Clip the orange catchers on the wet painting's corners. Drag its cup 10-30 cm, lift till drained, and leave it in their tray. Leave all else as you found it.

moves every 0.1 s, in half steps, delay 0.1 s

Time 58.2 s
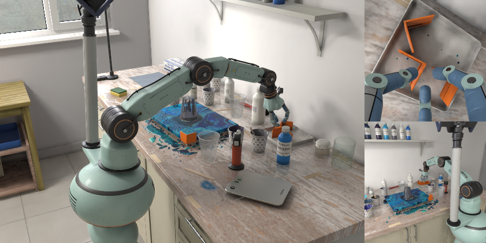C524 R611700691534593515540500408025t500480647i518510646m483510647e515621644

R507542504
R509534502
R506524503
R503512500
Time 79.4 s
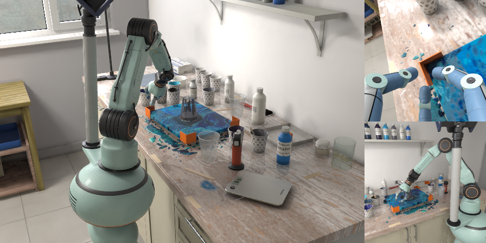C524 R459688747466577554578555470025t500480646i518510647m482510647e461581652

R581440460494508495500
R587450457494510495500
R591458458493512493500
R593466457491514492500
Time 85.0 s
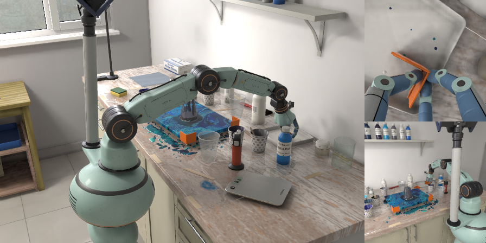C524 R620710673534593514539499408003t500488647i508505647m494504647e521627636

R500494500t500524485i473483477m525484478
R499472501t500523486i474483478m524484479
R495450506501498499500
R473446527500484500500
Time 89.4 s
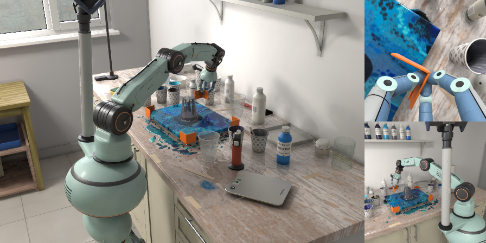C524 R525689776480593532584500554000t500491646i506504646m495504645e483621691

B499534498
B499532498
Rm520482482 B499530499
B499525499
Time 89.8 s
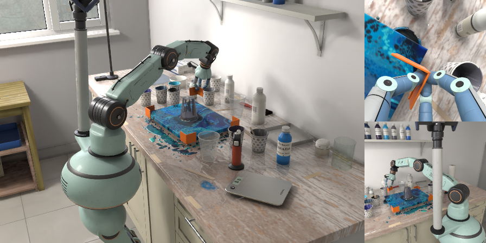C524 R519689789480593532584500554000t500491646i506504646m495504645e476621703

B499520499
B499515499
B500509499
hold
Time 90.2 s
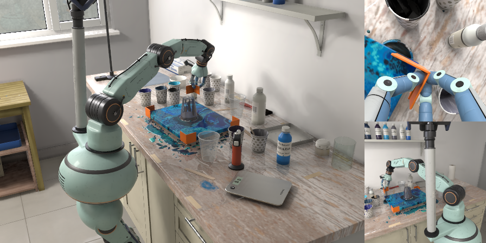C524 R516689795480593532585500553000t500491646i506504646m495504645e473621709

hold
hold
hold
hold
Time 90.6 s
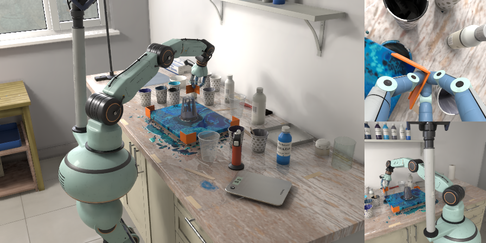C524 R516689795480593532585500553000t500491646i506504646m495504645e473621709

Rt501524484i478481479m519482482
hold
hold
R500518500
R497536500
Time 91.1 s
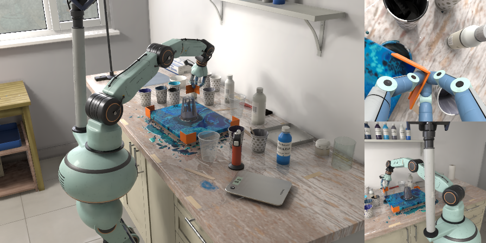C524 R516689796480593532585500553000t500491646i506504646m495504645e473621709

R497542500
R497536500
R500522500t501524484i478480479m518481483
hold
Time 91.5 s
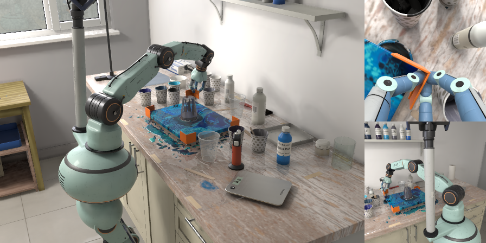C524 R515697796480593532585500553000t500491646i506504646m495504645e474623710

hold
R500500500
R500502500
R502512504497500500500
R503522508494500500500
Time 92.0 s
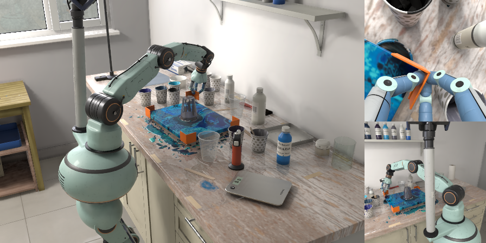C524 R515699796480593531585500553000t500491646i506504646m495504646e474625710

R502524507493500499500
R499520501494500500500
R495518493497500500500
R497516489
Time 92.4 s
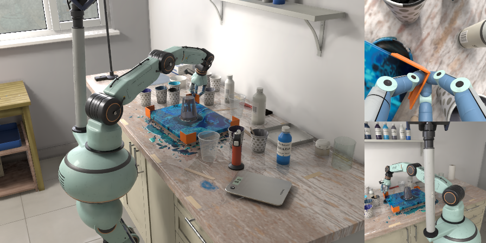C524 R515703797480594527585503553000t500491646i506504646m495504646e474630712

R498514493
R500514497
R500512500t501524484i479480479m517481484
R500510500
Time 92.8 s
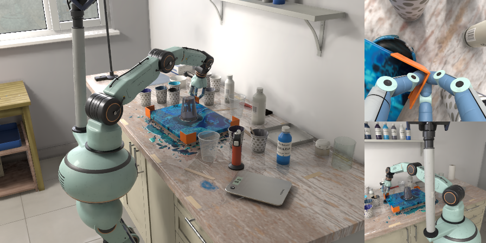C524 R515706795480594528585502553000t500491646i506504646m495504645e474628712

hold
hold
R500504500t500513493i488490491m509491493
R500502500t500501500i499500500m501500500
Rt500498500i502501500m498501500
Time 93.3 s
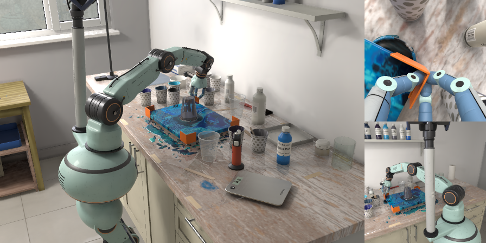C524 R515706795480594528585502553000t500490646i506504646m495504646e474629712

Rt500496500i503502500m497502500
Rt500490500i509504500m490505500
Rt500488499i510505500m489505500
Rt500493500
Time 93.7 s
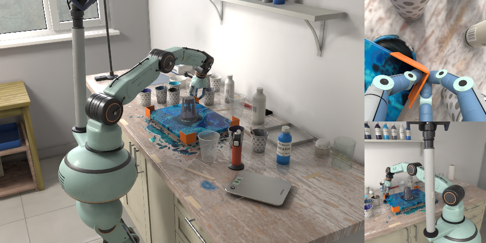C524 R515706795480594527585502553009t500485647i510506646m491506646e474629712

R500498500t500498500m495502501
Ri502501501
Rt500501500
R501486499t500488500i511506500m489506500
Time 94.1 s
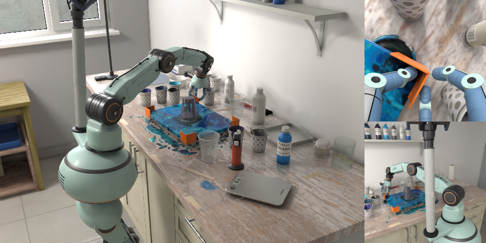C524 R515706795480594527585502553025t500478647i517510646m482510647e474629712

R504460496t500476500i521512500m479512500
R507450490500492497500t500469500i530517500m470517500
R512458487501478493500t500470500i529516500m472516500
R516472485498468490500
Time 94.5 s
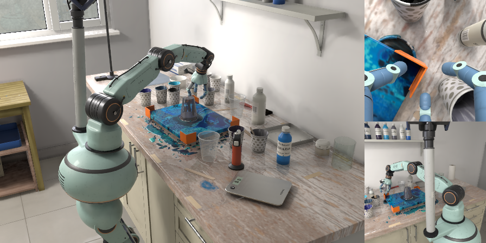C524 R516699794481594527583501555067t500457647i536521647m464520647e474626711

R516486485498466490500
R515496484499466489500
R515500484499466489500
R515502484499466489500i500501500
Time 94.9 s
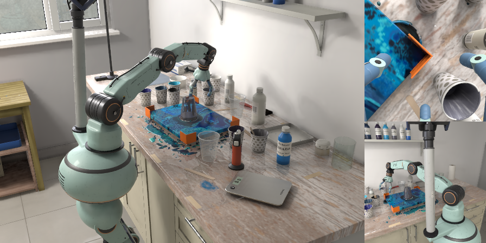C524 R520695790482596521565495576109t500438647i555531647m446531647e475628711

R516506485498466487500
R515508484497466489500
R515512484498464490500
R515512484499464489500
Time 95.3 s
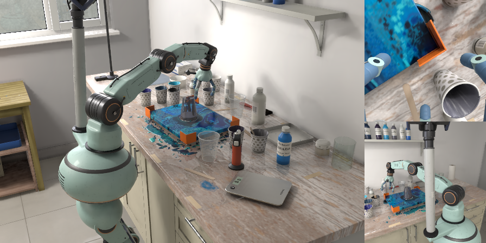C524 R523696787485597517545492589109t500438647i554532647m446531647e476629711

R515512484499466489500
R513510485499468489500
R513510485498466487500
R514506488498470490500
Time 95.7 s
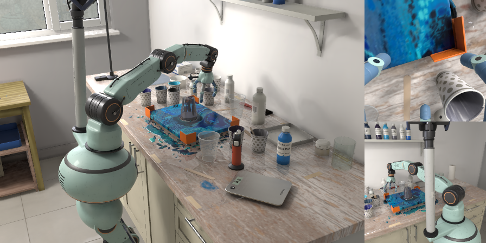C524 R526699783489599513519489598109t500438647i554532647m446531647e476628710

R509504490498476493500
R507502493500484494500
hold
R501500499
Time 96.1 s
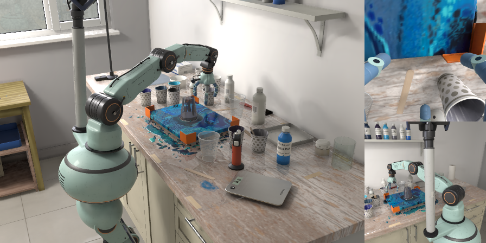C524 R529700781493599511500489599109t500438647i554532647m446531647e476627709

hold
hold
Rt500498502i505502501m517491501
Rt500488498i514508497m517491500
Rt500477493i517509495m516491500
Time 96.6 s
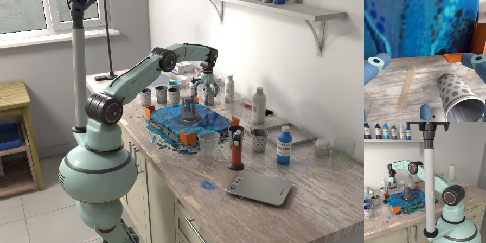C524 R529700781494599511500489599108t500437647i556532647m449530647e476626709

Rt500476492i516510494m513492499
Rt500481492i516509492
Rt500487495i515509492
Rt500490496i512507493
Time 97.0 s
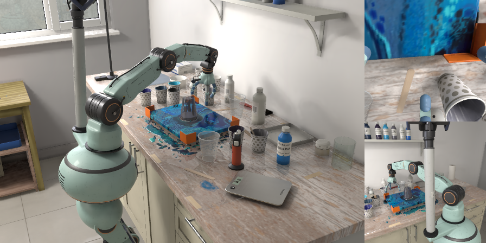C524 R529700781494599511500489599126t500411640i575543641m468519647e476627709

Rt500492497i509505495
Rt500493496i507504496
Rt500493495i506503496
Rt500493495i506503496
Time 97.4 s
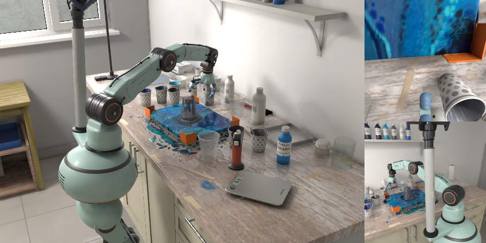C524 R529700781494599511500489599142t500399635i588551634m470517647e476627709

Rt500494496i505503496
R503502503501500499500t500494495i505503496
R516506509504500493500t500495496i504503497
R529512515508502488500t500497497i503502497
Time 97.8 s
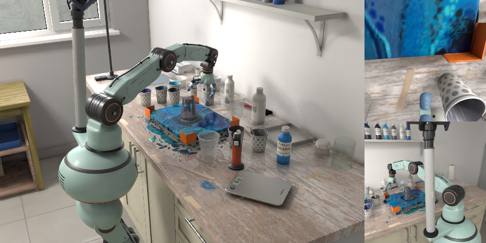C524 R529700781494599511500489599142t500391629i595555629m470517647e476627709

R531518517512504487500
R525522514512502487500i501500499
R513520506508500491500i504502495
R506520500
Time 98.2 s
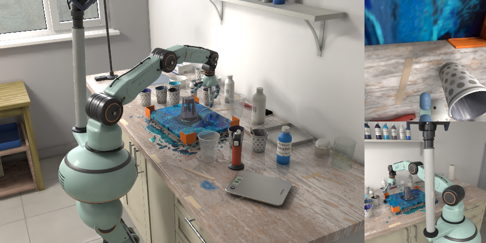C524 R535705785504598519499481598142t500388626i596555629m470517647e477626709

R504520498
R504518498
R504518498499502499500
R504524498496502499500t500501501i503501497
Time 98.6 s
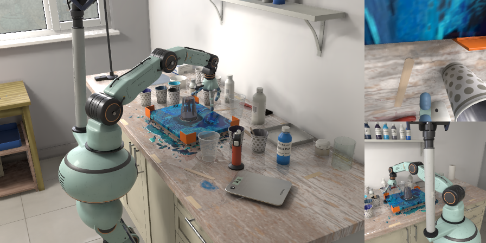C524 R536708784504598520500480598142t500388626i599557625m470517647e477628709

R504530498494500497500t500502502
R503534500494500495500t500503502
R503538500495500493500t500504503i498496504
R501544501495500493500
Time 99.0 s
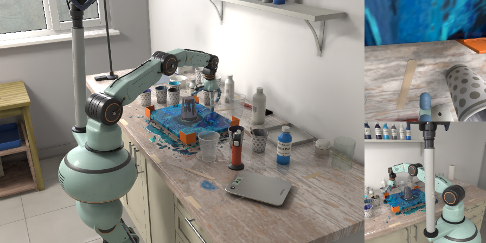C524 R537710784505599515501485599142t500388625i603561619m470517647e478632711

R503548503497500492500t500504504i499493505
R504552501497500489500i500491505
Rt500505504i501489505
R506550503t500506505
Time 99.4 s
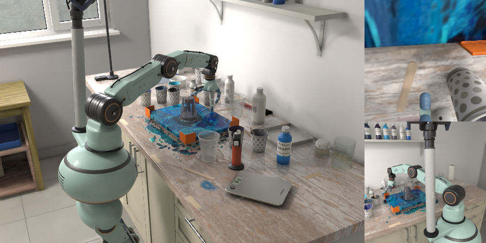C524 R536710784504599512501488599142t500387625i603563618m470517647e478635712

Rt500507506
Rt500507506i501489505
Rt500508507
R506554503498500485500t500509507i501490505
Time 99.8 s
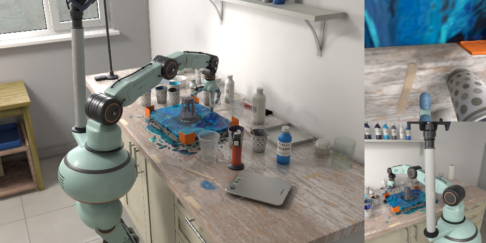C524 R536711784503599512501488599142t500387625i605561618m470517647e478637712

R506558503t500510508
R506558503498498485500t500511508i500491505
Rt500512509i499493505
R504558501496498486500t500513509i498495505
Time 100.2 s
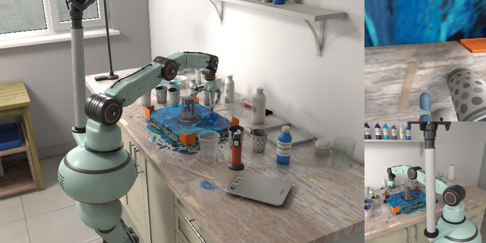C524 R536711784504599512502488599142t500387625i606559617m470517647e478638712

Rt500514510i497496505
Ri496498505
Rt500514511i496499505
R504556501t500515511i496499505
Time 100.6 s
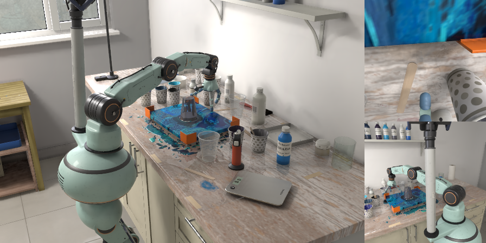C524 R536711784504599511501489599142t500388626i606560617m470517647e478639713

R502542504501500487500
R500524506504500490500t500515512i498495505
R500506508507500490500i500492505
R501490514509502490500t500512511i501490505
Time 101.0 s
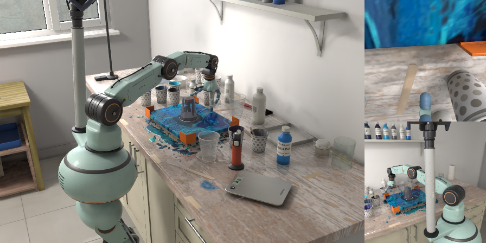C524 R535710783503599511500489599142t500390627i603563618m470517647e478636712

R498480514508500491500t500509507i502490504
R498476509507498495500t500500499i500493503
R494470497506498505500t500491492i497501503
R486468485502498513500t500489491i497506500
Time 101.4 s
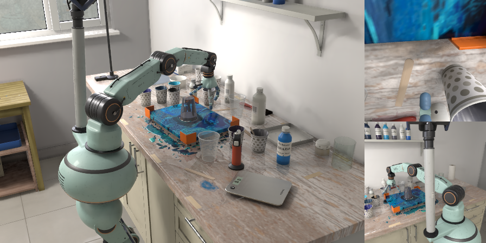C524 R535706785506599514500486599142t500399635i604551624m470517647e476630711

R475476480497496516500
R466486481492496515500i500505498
R478494488493498510500
R493498496i499501500
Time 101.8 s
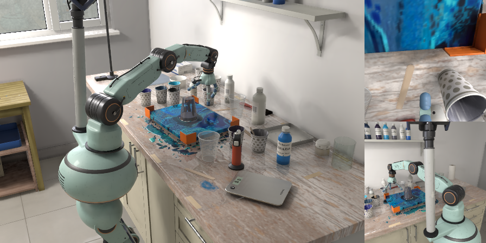C524 R530700781496599512499488599142t500388627i600557625m470517647e476626709

Ri498499502
hold
hold
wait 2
R499504499
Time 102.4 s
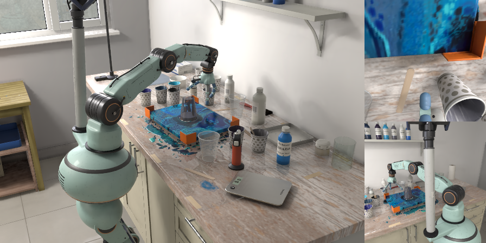C524 R529700781494599510499489599142t500388626i598557626m470517647e476627710

hold
R500502500
hold
hold
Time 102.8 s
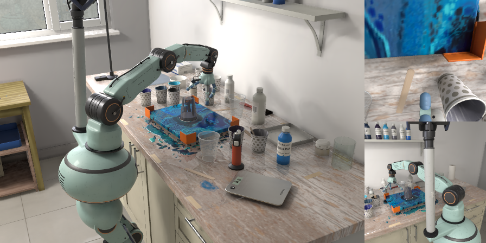C524 R529700781494599510499489599142t500388626i598557626m470517647e476627709

hold
R501502496 B500502500
R504502490 B500505500
R506500487 B500507500
R508500485 B500510500
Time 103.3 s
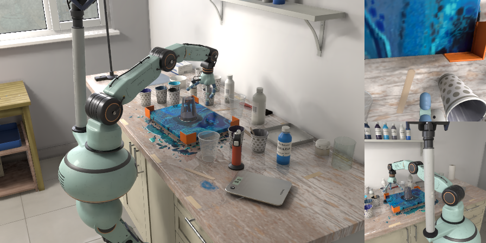C524 R529700781494599511499489599142t500388626i598557626m470517647e476626710

R509502481 B500512500
R509502478 B500513500
R511500475 B500514500
R514500472 B500515500
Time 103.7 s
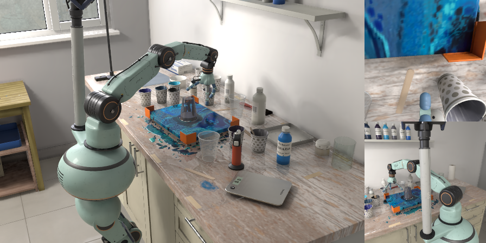C524 R529700781494599511499489599142t500388626i598557626m470517647e474622712

R513500474 B500515500
R511500475 B500514500
R511500475 B500514500
R511500472 B500514500
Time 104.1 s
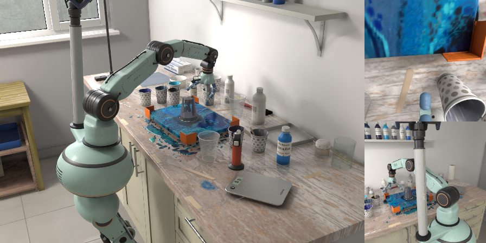C524 R529701781493599511499489599142t500388626i598557626m470517647e473620714

R509500478 B500512500
R508502483 B500511500
R509500484 B500509500
R506500487 B500507500
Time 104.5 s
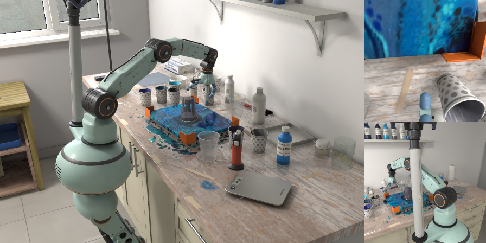C524 R529701781494599511499489599142t500388626i598557626m470517647e472617717

R504500493 B500504501
hold
hold
hold
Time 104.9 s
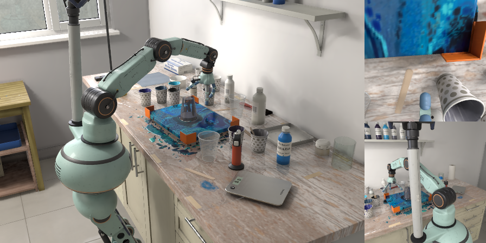C524 R529700782493599510499489599142t500388626i598557626m470517647e471617718

hold
hold
R516506506504502493500
R530514511509502487500
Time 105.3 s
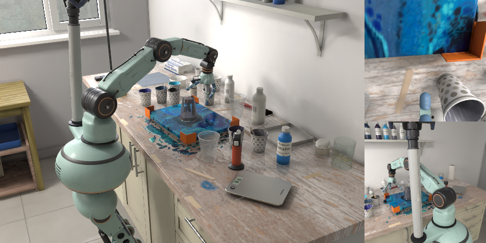C524 R529701782494599511499489599142t500388626i598557626m470517647e471617718

R529520513511502485500
R522522512512502487500
R513522506
R507520501503502497500
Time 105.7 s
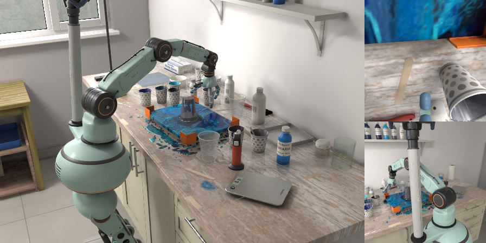C524 R535705784504598519499481598142t500388626i598557626m470517647e471617717

R504518498
R504518498
R505520497499500499500i499499501
R505524497497500497500t500502501i496497504
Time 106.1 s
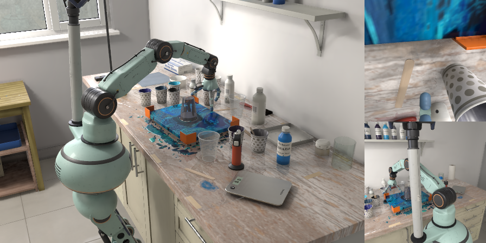C524 R536708784505598519500481598142t500388626i600558624m470517647e472618717

R504530498496500496500t500503502i496497504
R504538498494500495500t500505503i497495504
R503546500493500493500t500505503i498493504
R503554500491500489500i499491505
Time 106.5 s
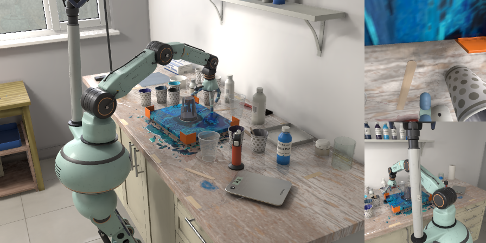C524 R536709784505599515501485599142t500389626i600561623m470517647e473621719

R501564501491500486500t500504504i501489505
R501570501491500484500i500489506
R506568500t500504504i500489506
R506504503500500500500i500489506
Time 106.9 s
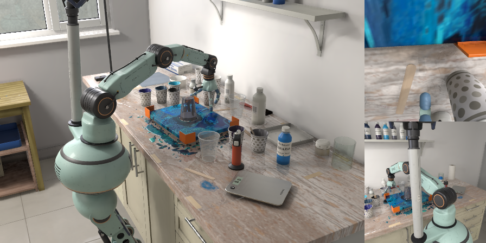C524 R535711785505599509501491600142t500387625i604562618m470517647e473625721

hold
hold
Rt500504504
hold
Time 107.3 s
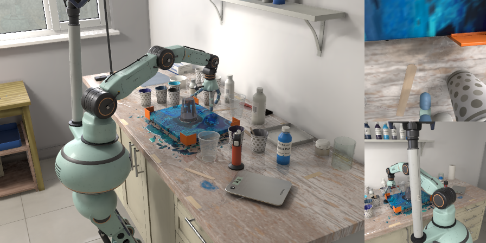C524 R536711784502600508502492600142t500388626i604553622m470517647e474628722

hold
R495480509514496494500i499498501
R488456511521494492500
R486454495514494499500i500499501
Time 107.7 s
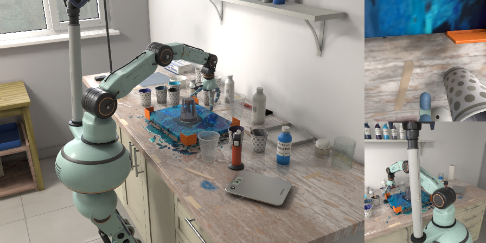C524 R535706786507599515499485599142t500392630i602550626m470517647e471619719

R485470481501496511500
R479484476494498516500
R472490480492498515500
R478494488493498510500
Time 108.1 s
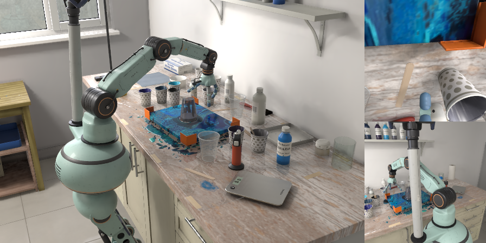C524 R531702782499599514499486599142t500392630i603550625m470517647e471615717

hold
hold
R500502500
R500496500t500516511i474491519m482511500
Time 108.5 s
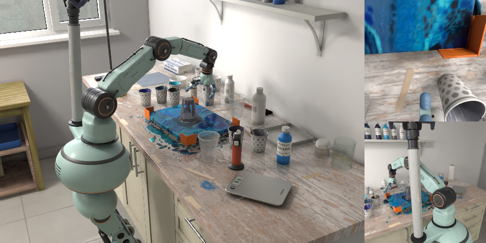C524 R529701781495599512498488599142t500392630i603551625m470517647e470615717

R500472500t500538516i458484522
R497446497500502497500
R488426484500510492500i478491506
R480416469499518486500t500508501i487494501
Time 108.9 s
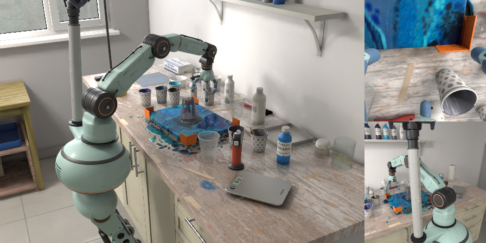C524 R528691780499599512501488599116t500429646i563535646m453528647e467608714

R470416452499524483500i489495500
R464426441499528480500t500503500i489495500
R461436433497530479500t500506500i495498500
R455442425497530479500t500510500i495497500
